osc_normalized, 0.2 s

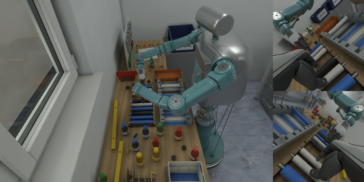R 513 -93 78, -1 0 -100, 0 100 0, 16, tips 15 25 124, 15 69 126, 7 44 74. L 511 77 74, -1 0 -100, 1 100 0, 16, tips 15 -25 124, 15 -68 125, 7 -43 74. Base. Camera 439 1053 1013, 9 -75 -65, -99 -4 -9

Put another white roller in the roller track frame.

[0.038, 0.007, -0.089, 0.000, 0.000, 0.000, 0.66, 0.000, 0.000, 0.000, 0.000, 0.000, 0.000, 0.000, 0.000, 0.000, 0.047, -0.010, -0.070, 0.000, 0.000, 0.000, 0.67, 0.000, 0.000, 0.000, 0.000, 0.000, 0.000, 0.000, 0.000, 0.000, 0.000, 0.000, 0.000]
